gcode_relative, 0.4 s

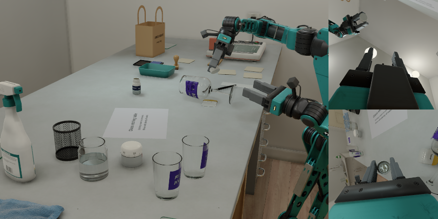R 416 -332 178, 62 37 -69, -32 -68 -66, 38. L 437 -62 174, 40 -90 17, 91 37 -17, 56. Camera 1206 875 557, -41 -84 -36, -90 43 1

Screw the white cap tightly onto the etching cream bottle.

T1 G91 G1 X38.8 Y97.2 Z14.9 A20.3 B-4.0 C13.2 S35.3
T2 G91 G1 X12.3 Y-27.7 Z5.4
